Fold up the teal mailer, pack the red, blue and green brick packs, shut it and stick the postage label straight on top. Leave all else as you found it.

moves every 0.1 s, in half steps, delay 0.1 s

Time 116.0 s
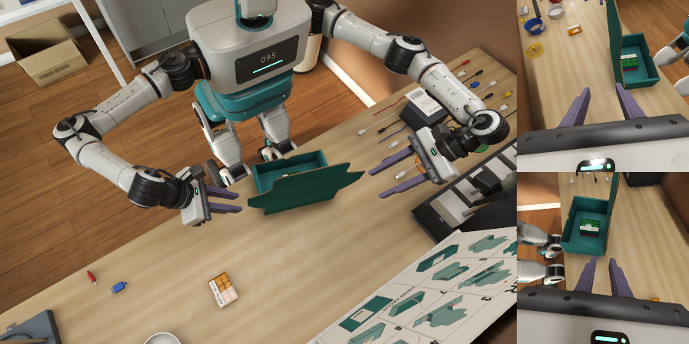C563 R487694322562576518526502403027e387662354 L578686333437576484474499597056e598651413

hold
R498500501498500501500
hold
R503500501
R504500500 L503500501 B499500498
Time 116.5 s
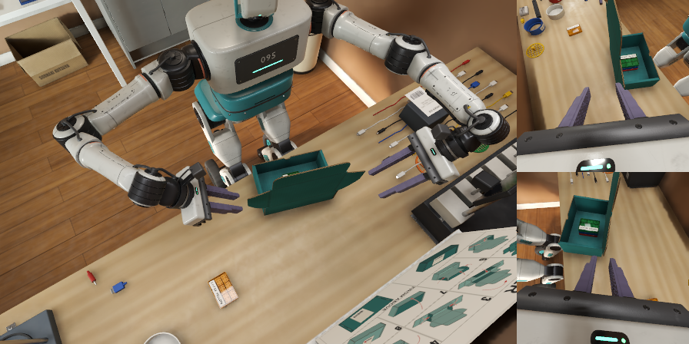C563 R487694322562577517526501403027e387662354 L578686333437576484474499597056e598651413

R507500496 L507500501 B498500495
R509500495500498500500 L509500500500498500500 B496500492
R514500492 L512500498 B495500490
R517500490500498500500 L518500499500496500500 B494500487
R523500487500496500500 L521500500500496500500 B494500485
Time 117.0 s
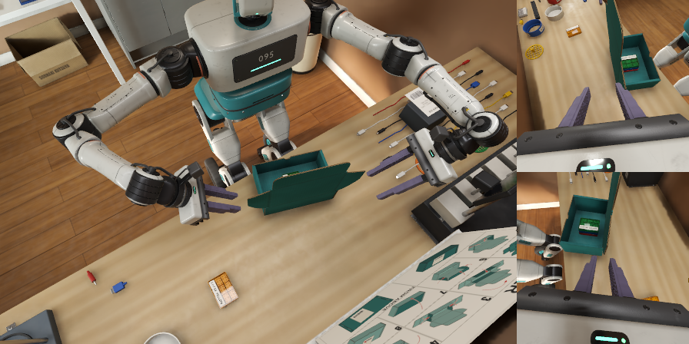C563 R485694322562577516524501403027e387662355 L576686331437576485476499597056e596651411

R527500487500494500500e523496476 L526500501500496500500 B493500483
R533500486500494500500e528496473 L531500501500494500500 B492500481
R535500485500494500500e532498471 L534500504499494498500 B491500479
R539500483500494500500 L538500506499494498500 B490500478
R542500481499494498500 L541498507500492500500 B490501478
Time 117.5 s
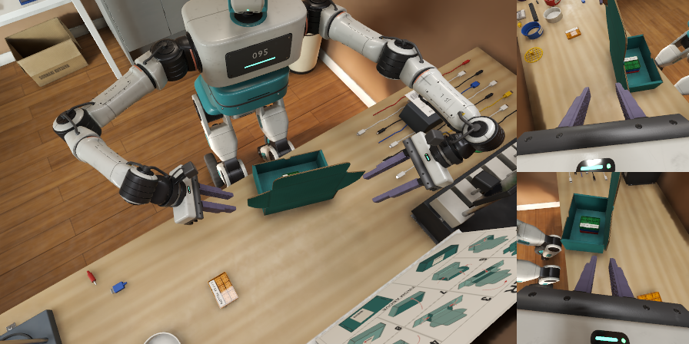C563 R482694322562577516523502403027e386662359 L573686330437577486478499598056e592650408

R545500482499492498500 L543500508500492500500 B490501478
R546500484500492500500 L544500510500492500500 B491500478
R544500484500492500500 L542500509502492499500 B491500479
R543500483500492500500 L539500508502492499500 B491500481
R542500485498492501500 L540500510500492500500 B492500482
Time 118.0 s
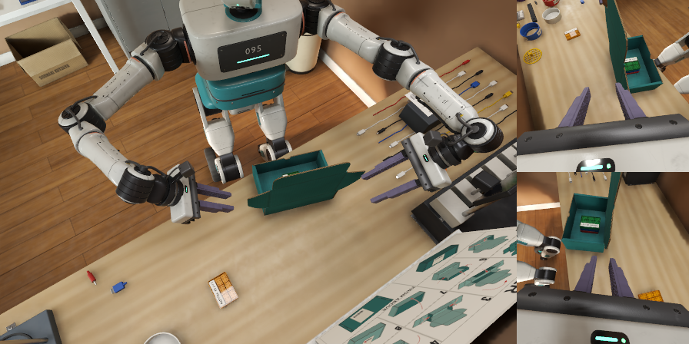C563 R481694322563576515522502402027e388662364 L572686329437577487479499598056e589650407

R541500486498494501500 L541500512500492500500 B493500483
R537500488500494500500 L535502510500492500500 B494500486
R532500491500494500500 L530500508500494500500 B495500488
R530500492500496500500 L526500510500496500500 B496500491
R524500494499496498500 L522500511500496500500 B497500494
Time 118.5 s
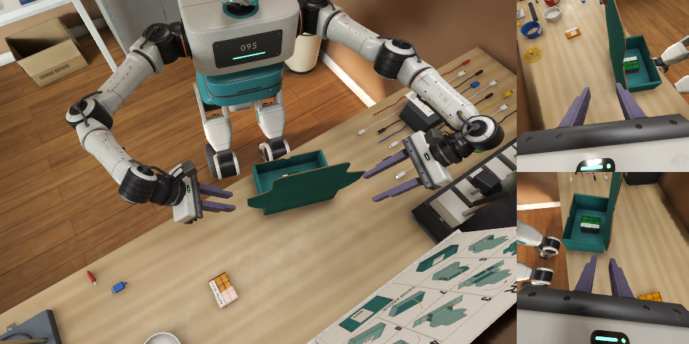C563 R482694323562577516523501403027e392662366 L573686330437577487477499597056e590650408

R520500498 L519500510500496500500 B499500497
R516500500500498500500 L514500508500496500500
R511500499 L508500507
R506500499500498500500 L507500505
R503500501
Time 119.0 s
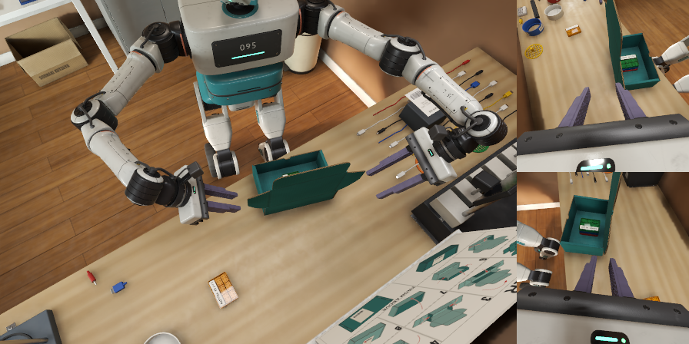C563 R485694322562577517525501403027e396662365 L576686333438577485475499597056e594651412

hold
hold
R522500502503500501500 L496518497503498501500
R546500504505498502500 L491536496505498502500
R565502509 L484542495
R578500516 L477534497
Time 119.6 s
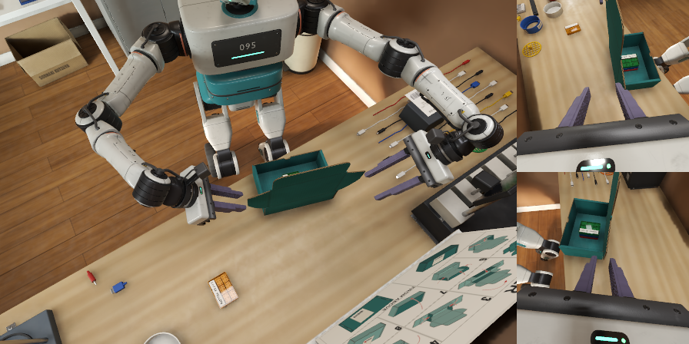C563 R492694323561577520526504403027e403661363 L575691332437577486474496597056e595654411

R583498522 L484518500
R581500521500500500487 L496506500
R567500517
R551500513
R526500506
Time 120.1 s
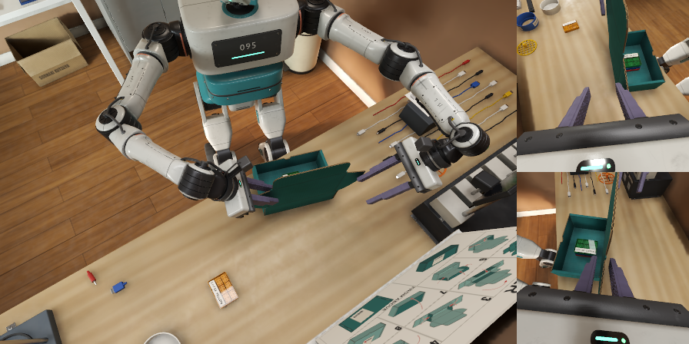C563 R513694329561577520526504404016e415660360 L572694332437577486474496597056e596656412

R508500502
hold
R500500500500500500486
hold
L499500503
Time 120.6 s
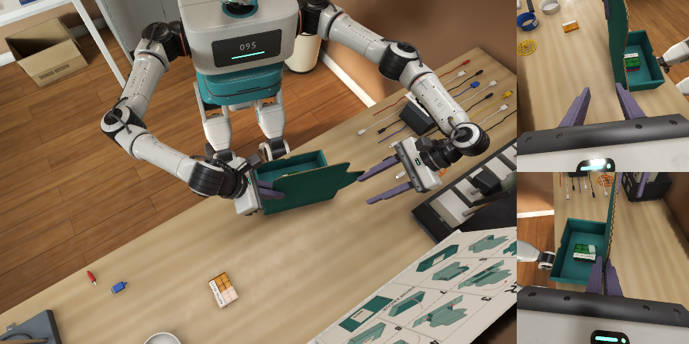C563 R515694329561577520526504404003e416660360 L572694332437577486474496597056e596656412

L502504515
L504510528
L493508536500500504500
L475504541498500508500
L459504537495500516500
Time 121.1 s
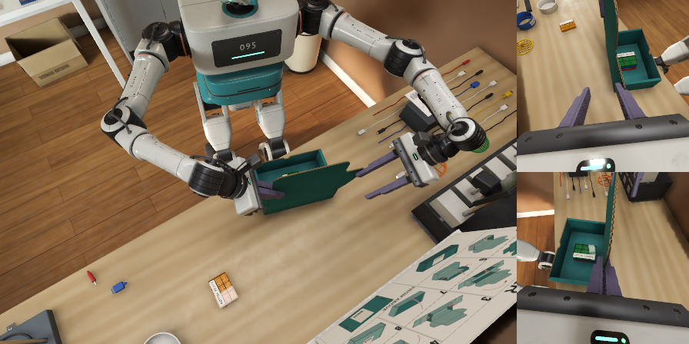C563 R515694329561577520527504404003e416660360 L571696338436575486474496597056e605660422

L446502526495500524500
L440502511495500528500
L438502500493500529500
L448502485494498526500
L455498473493498525474
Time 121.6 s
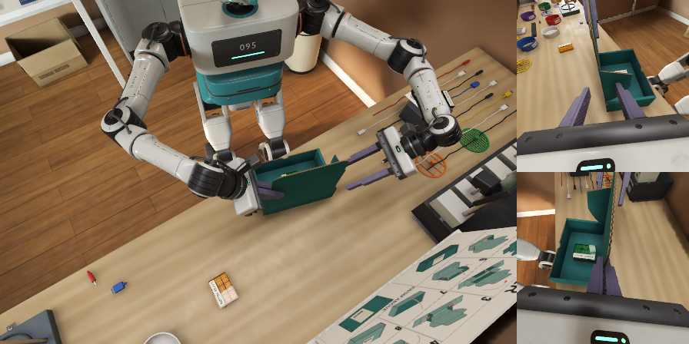C563 R515694329561577520526504404003e416660360 L557696342421558482475496597056e609669429

L453492474495498519500
L452488483497498511500
L468490493498500505500
L490496499
L500500500
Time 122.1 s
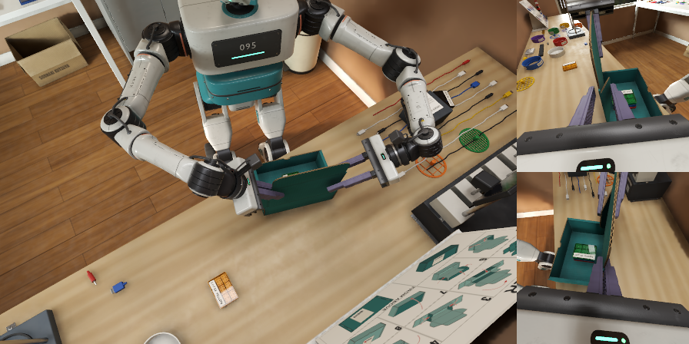C563 R515694329561577519526504403003e416660360 L547694338414547480475496597030e607672426

R501500502500500500523 L500500500500498500470
hold
hold
hold
L502500499500500500500
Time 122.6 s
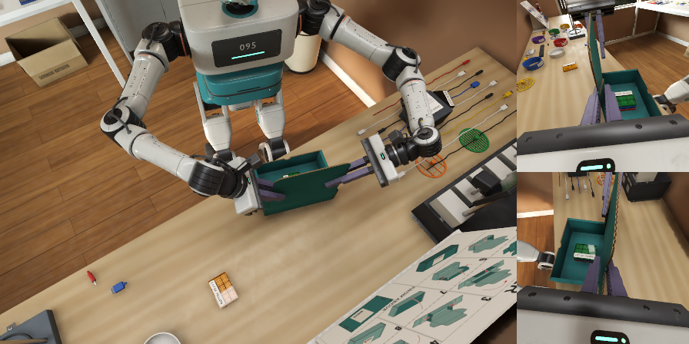C563 R515694329561577519526504403026e416660360 L546694338414547479474496597010e607672426

hold
hold
hold
R477500492
R454500484
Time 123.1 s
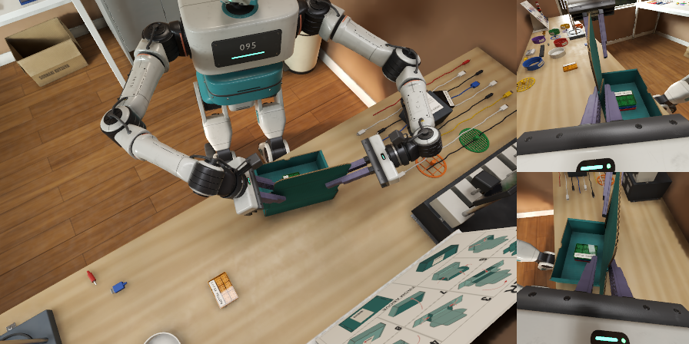C563 R515694329561577519526504403026e416660360 L547694338414547479474496597010e607672426

R438500480502498499500
R433500483
R440500504
R458498531501500497500
R489498554503504489500
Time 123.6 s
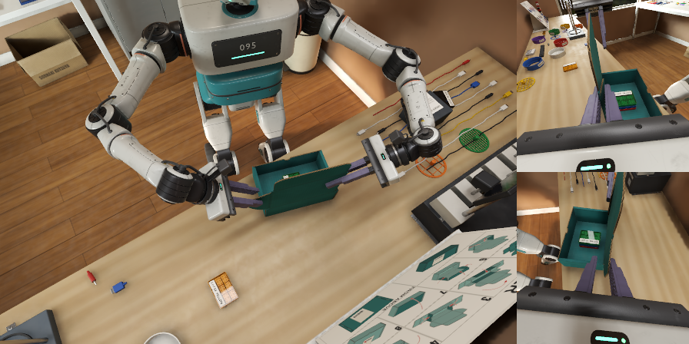C563 R499694327562576520526504404026e405662362 L547694338414547479475496597010e607672426

R518498565506510478500e440520524
R549498559507512468500e454534524
R572498542509512463500e478544514
R580498520509510463500
R576500505503506469500 L482500496498496501500
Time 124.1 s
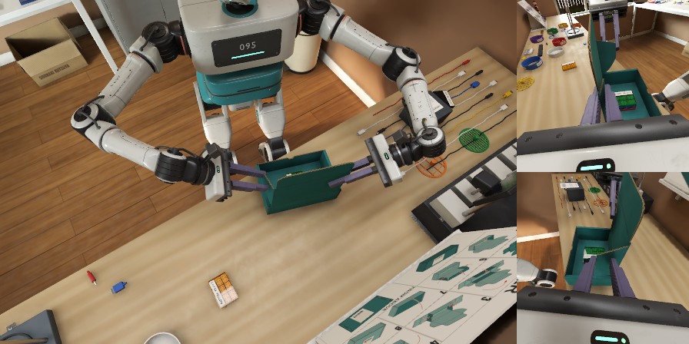C563 R509694339583554514514504401026e391672368 L547694338414547480475496597010e607672426

R540506505488502479500 L489502509487498498500
R511512519473500485500 L489504522471500493500e529504548
R495518528461500488500 L489506534460500490500
R492524534454500487500 L488510539455502489500
R492528534452500488500 L488516541451502486500
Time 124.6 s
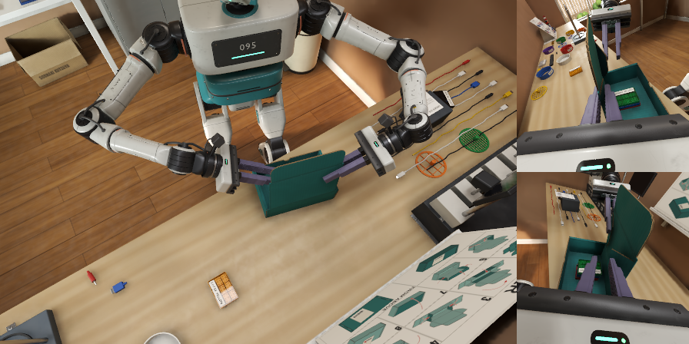C563 R513698345591542500512475404026e383678374 L545695344418545465474526593010e615674441

R493532532452498488500 L488520541451502486500
R494534526451498486500 L489524538453502485500
R495536524451500486500 L491526533454502484500
R496532518457500489500 L492526527460502486500
R494524515468500493500 L496524521469502490500
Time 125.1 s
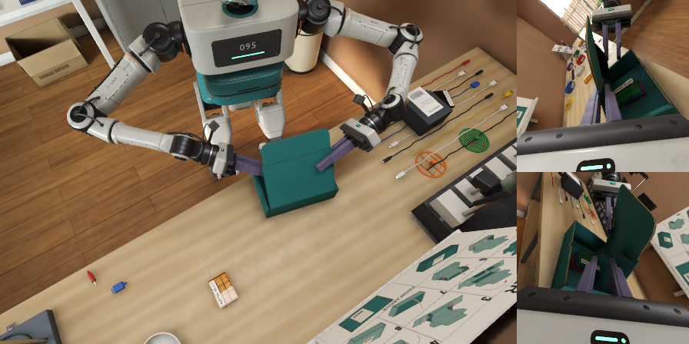C563 R511707352595527484506434425025e375684384 L542700354424535446480567571010e619677461

R475508512484500495500 L498518513483502494500
R453492510495500498500
R434482509
R416472513501498502500
R424458513501496506474
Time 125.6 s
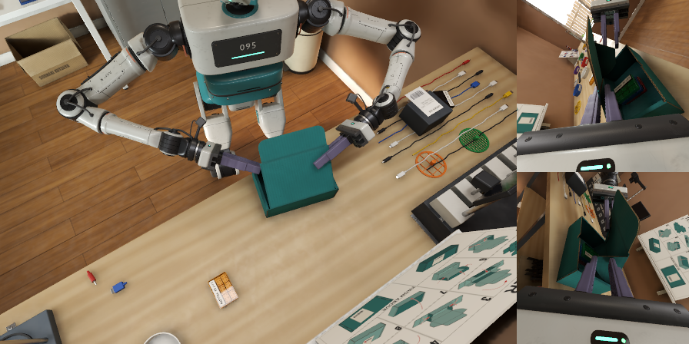C563 R496705355595524482505428431026e363680397 L542702355424532443482574565010e619678464

R468442500503494514500e483464514
R501436486506494519500
R516432480506494524500
R532426484508494530500 L502504499
R554434497509494536500
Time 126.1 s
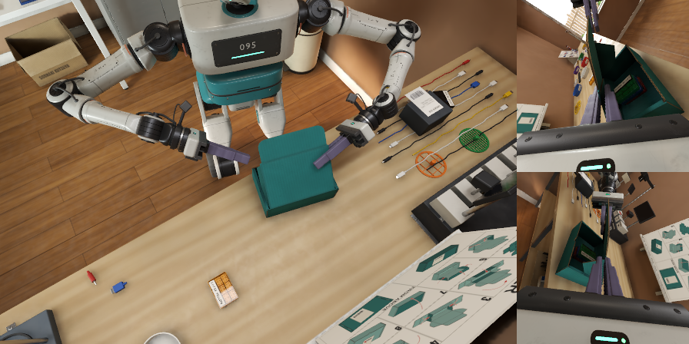C563 R494689353591540489521433428000e364674394 L542702355424533443483574565010e619678464

R578458521507494537500
R595482534507494533500
R602494539506496522500
R605498540502498512500e613466444
R605498540501498506500e606468459
